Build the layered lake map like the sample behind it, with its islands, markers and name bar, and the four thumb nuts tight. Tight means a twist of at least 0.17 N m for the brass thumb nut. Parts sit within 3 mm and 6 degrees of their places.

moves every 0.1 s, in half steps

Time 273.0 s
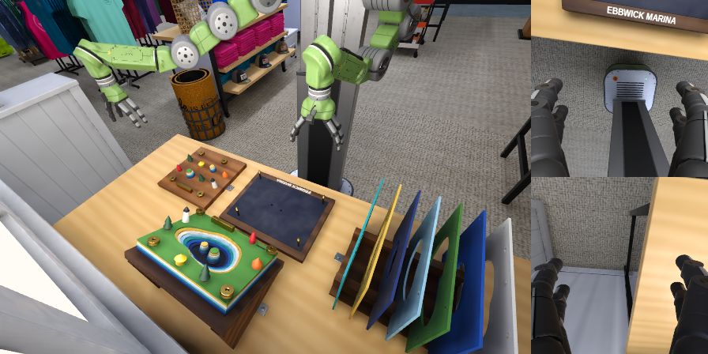C546 R347619463500600500590500456126t518426647i518574647m482574647r482426647e421567483 L529618404500600500410500544126t518574647i518426647m482426647r482574647e580584455

R504498501 L503500501
R504492501 L503494501
R504478501e500480500 L503480501e499482498
R503462501e500462500 L504464501e499466498
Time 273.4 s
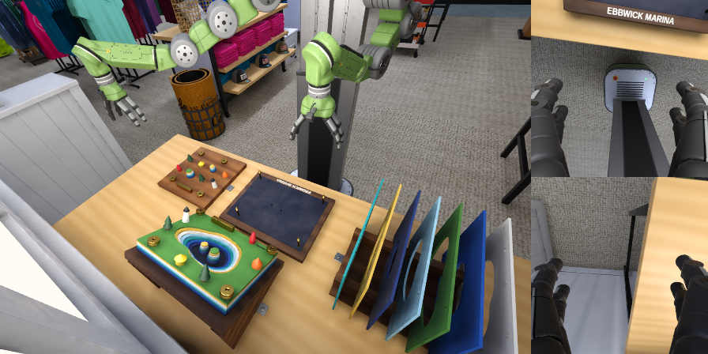C546 R347616463500600500590500456126t518426647i518574647m482574647r482426647e421566483 L529615404500600500410500544126t518574647i518426647m482426647r482574647e580582455

R503448501e498452501 L504452501e497456499
R505446503e498454501 L504448501e499456498
R505448503e500454500 L503450501e499456498
R504452501e500452500 L503452501e499456498
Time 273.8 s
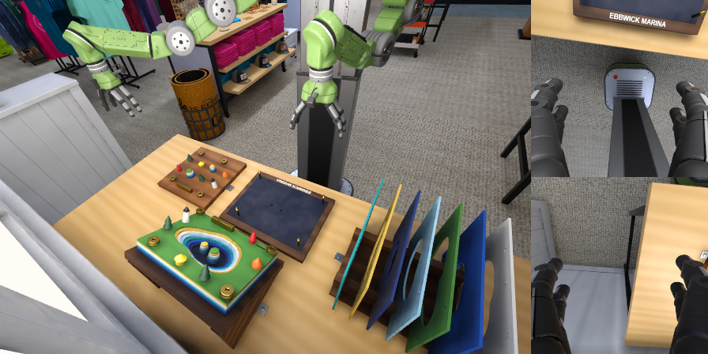C546 R347605463500600500590500456126t518426647i518574647m482574647r482426647e420556483 L529605404500600500410500544126t518574647i518426647m482426647r482574647e580572455

R504454501e500452500 L503454501e497456499
R504458501e500454500 L503460501e497456499
R504472501e500464500 L503474501e497470499
Re500480500
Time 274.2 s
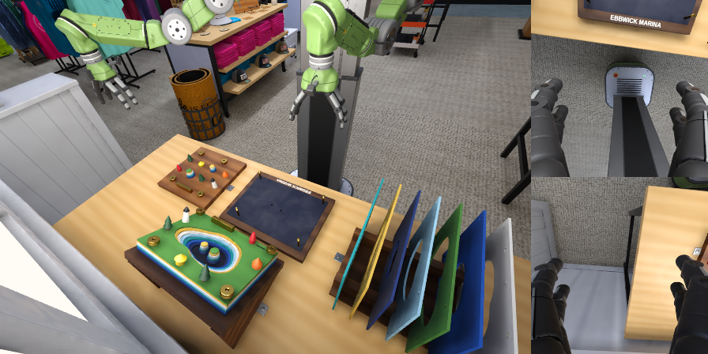C546 R347599463500600500590500456126t518426647i518574647m482574647r482426647e421547483 L529598404500600500410500544126t518574647i518426647m482426647r482574647e580563455

hold
hold
hold
hold
B501502499
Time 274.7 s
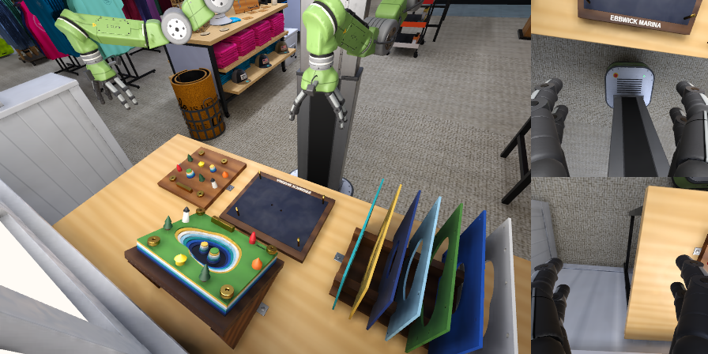C546 R347599463500600500590500456126t518426647i518574647m482574647r482426647e421547483 L529598404500600500410500544126t518574647i518426647m482426647r482574647e580563455

B505509496
B513521490
B520534483
B526544479
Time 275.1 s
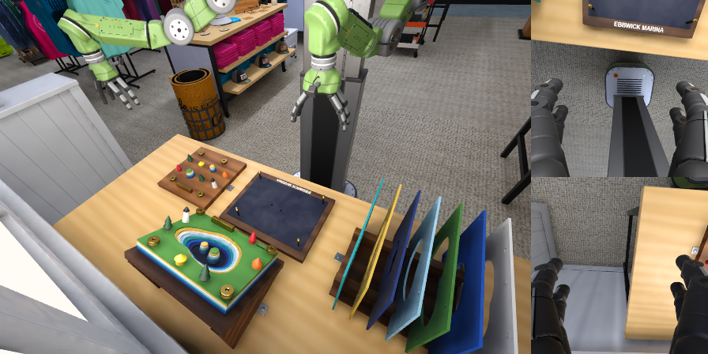C546 R350599462501600499588499453126t518426647i518574647m482574647r482426647e425547478 L531597398501600499411501547126t518574647i518426647m482426647r482574647e584563446

B529549477
B530549477
B527545479
B521536483
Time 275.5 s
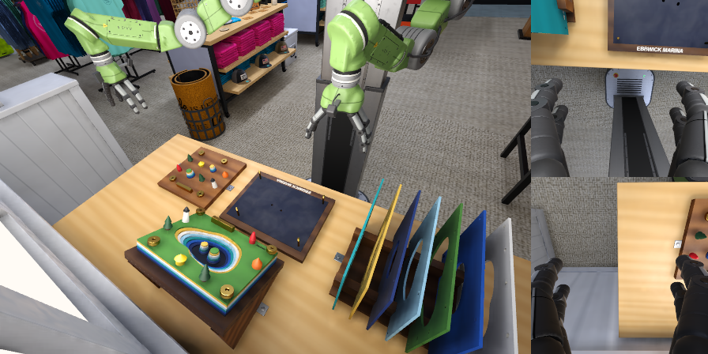C546 R362598452500600501585500448126t518426647i518574647m482574647r482426647e437546466 L539598376500600500415500552126t518574647i518426647m482426647r482574647e593563424

B514524488
B506510494
hold
hold
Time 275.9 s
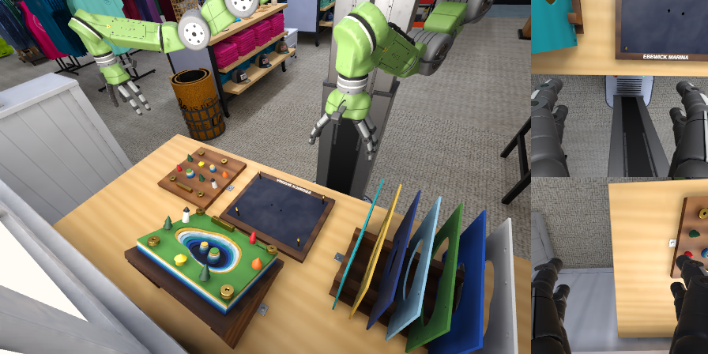C546 R365598451500600500584500446126t518426647i518574647m482574647r482426647e440547463 L539598371500600500416500554126t518574647i518426647m482426647r482574647e596563417

hold
R505496496
hold
hold
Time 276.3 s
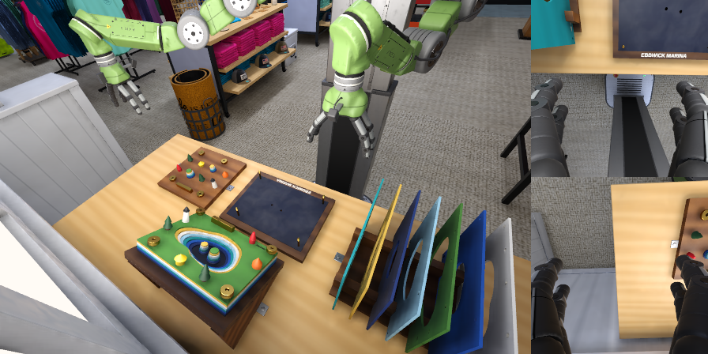C546 R364599452500600500584500446126t518426647i518574647m482574647r482426647e440546463 L539598372500600500416500554126t518574647i518426647m482426647r482574647e595563417

hold
hold
hold
R509500500499498503500t500502500i500498500m500498500r500502500 L502498499500496500500t500498500i500502500m500502500r500498500
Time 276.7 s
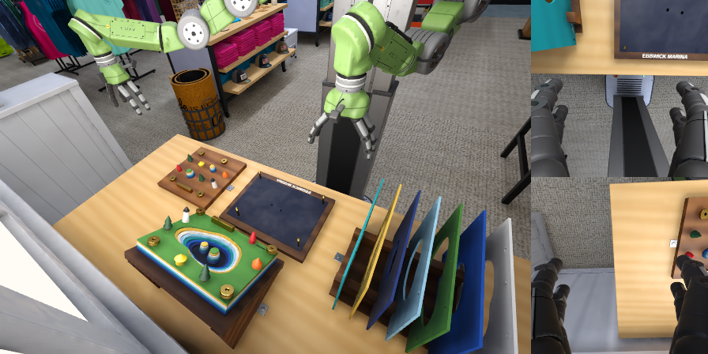C546 R364598452500600500584500446126t518426647i518574647m482574647r482426647e440546463 L539598372500600500416500554126t518574647i518426647m482426647r482574647e596563417

R520500491498496505500t500508500i500492500m500492500r500508500 L501500487500490500500t500492500i500508500m500508500r500492500
R544504476499490512500t500512500i500488500m500488500r500512500 L501500467500478500500t500488500i500512500m500512500r500488500
R567508464496486521500t500511500i500489500m500489500r500511500 L497498449500464500500t500489500i500511500m500511500r500489500
R587514455494482527500t500508500i500489500m500489500r500511500 L495496434501452502500t500492500i500511500m500511500r500489500
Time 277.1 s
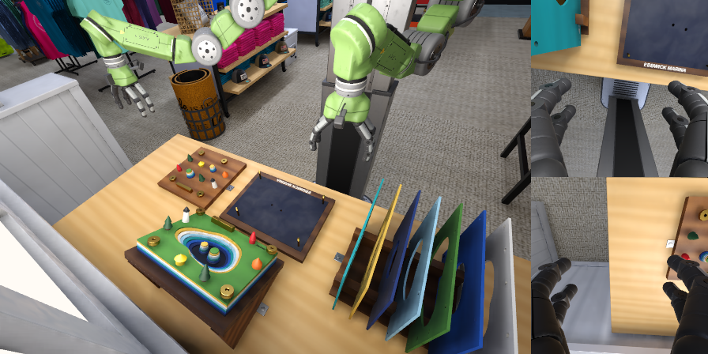C546 R372600448491600498587507451108t518438647i518562647m482562647r482438647e450563462 L538598366501600500408501540109t518562647i518438647m482438647r482562647e592563413

R600514449493478529500t500506500i500489500m500489500r500511500 L492496427499446503500t500494500i500511500m500511500r500489500
R604516447494476531500t500505500i500489500m500489500r500511500 L491494425498442501500t500495500i500511500m500511500r500489500
R604518449492474532500t500505500i500490500m500491500r500510500 L490494423498442501500t500495500i500511500m500511500r500489500
R602518448492474532500t500507500i500496500m500496500r500504500 L490496423498442501500t500493500i500511500m500511500r500489500
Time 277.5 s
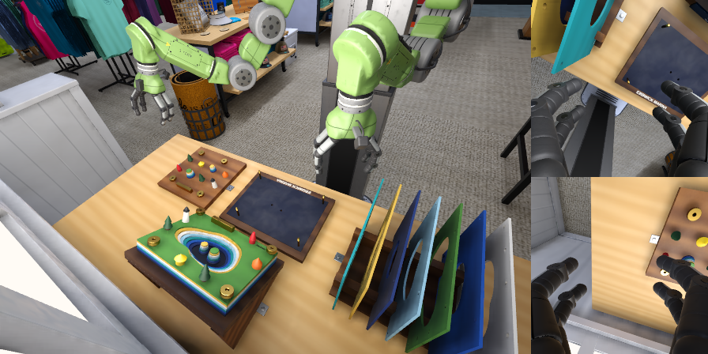C546 R392603436469594490590526465089t518445647i518550647m482550647r482450647e474585461 L536597349500600501400500500089t518555647i518450647m482450647r482550647e584562402

R602518448492476532500t500508500i500497500m500497500r500503500e571536508 L490496423498442501500t500492500i500511500m500511500r500489500e467488445
R601516446492476532500t500501500i500494500m500494500r500506500e629550524 L490494423498442501500t500491500i500512500m500512500r500488500e469480446
R604520447491476535500t500511500i500476497m500476497r500524497 L489494422498440501500t500491500i500512500m500512500r500488500
R604518447491476535500t500501500i500500499m500500499r500500499 L489494422498440501500t500491500i500512500m500512500r500488500
